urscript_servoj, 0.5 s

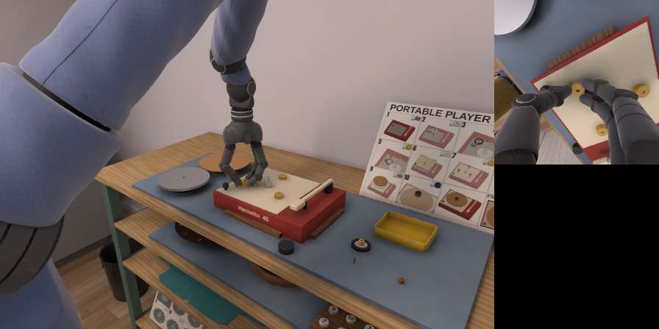R joints 137 13 -141 113 -40 29 -146, 697 -61 87, -1 0 -100, 85 -53 -1, 14, tips 0 -20 176, 15 17 178, -15 16 177. Torso joints 566. Base. Camera 29 -657 506, 69 61 -39, 65 -76 -3
servoj([2.3858, 0.2311, -2.4550, 1.9777, -0.7041, 0.5084, -2.5486])
rq_move(232)
set_thumb([0.000, -0.020, 0.176])
set_index([0.015, 0.017, 0.178])
set_middle([-0.015, 0.016, 0.177])
set_torso([0.566])
set_base([0.000, 0.000, 0.0000])

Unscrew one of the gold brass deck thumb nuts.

servoj([2.3307, 0.2887, -2.3607, 1.9713, -0.8259, 0.4809, -2.3441])
rq_move(226)
set_thumb([0.000, -0.022, 0.176])
set_index([0.015, 0.020, 0.178])
set_middle([-0.015, 0.019, 0.176])
set_base([0.000, 0.000, -0.0002])
